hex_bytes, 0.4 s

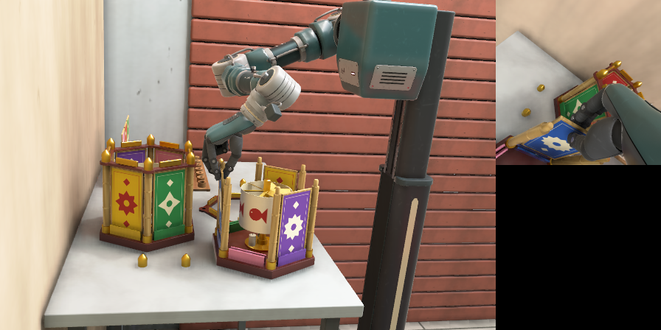R -37 322 1030, -4 100 9, -100 -3 -7, 0, tips 14 38 124, 24 51 126, 7 52 125, -10 43 56, -22 42 51. Base. Camera 514, 2 28 96, 100 -7 0

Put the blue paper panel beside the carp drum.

8087DA87B7D07EF80CFFF800800800800800800800800800800800800800800800800800800
